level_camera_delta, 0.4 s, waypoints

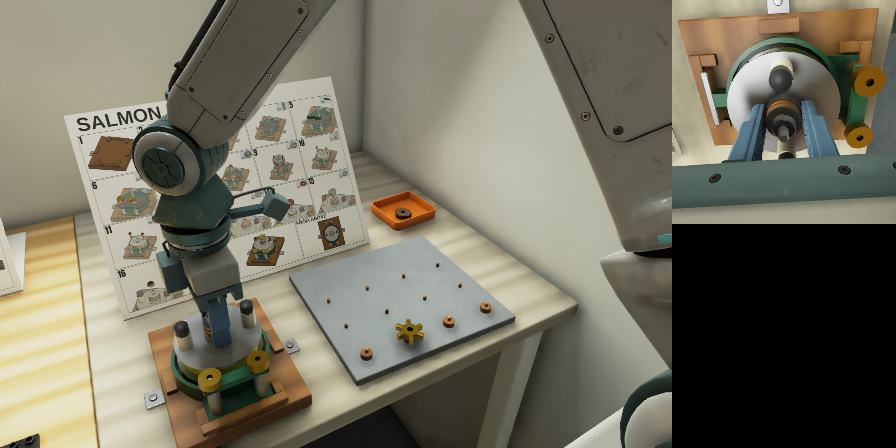R -146 403 413, 0 100 -1, 50 -1 -87, 32. Base. Camera 1268, 0 53 85, 100 1 0

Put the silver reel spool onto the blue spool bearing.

R500497500500500500512 B500500500
